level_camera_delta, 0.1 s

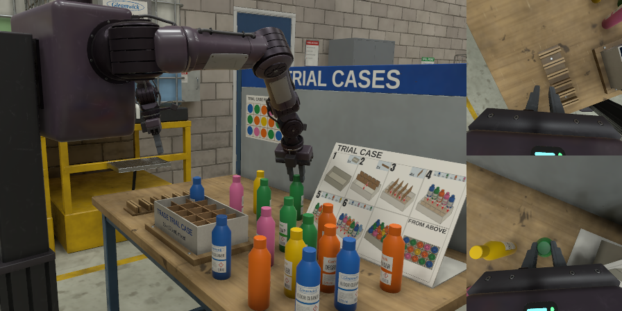R 211 327 1316, 19 89 41, 90 0 -43, 25. L -270 273 1505, 20 98 3, 14 0 -99, 18. Base. Camera 1290, 0 19 98, 100 -1 0

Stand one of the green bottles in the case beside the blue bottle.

R500497500500500500495 L500500500 B500500500
